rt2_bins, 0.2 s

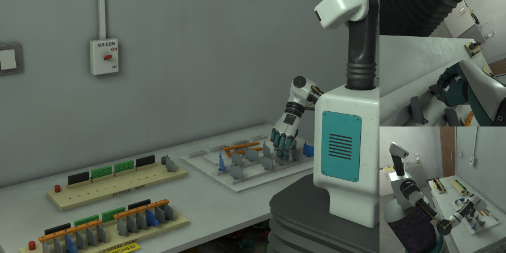R 415 -382 63, 12 10 -99, -27 96 6, 12, tips 15 33 125, 23 61 125, 6 60 125, -10 40 66, -21 39 59. Base. Camera -466 1189 822, 60 -72 -35, -76 -65 2

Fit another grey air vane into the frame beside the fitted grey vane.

0 128 128 128 128 128 128 229 128 130 128 128 126 128 128 126 128 128 128 128 128 128 128 128 128 128
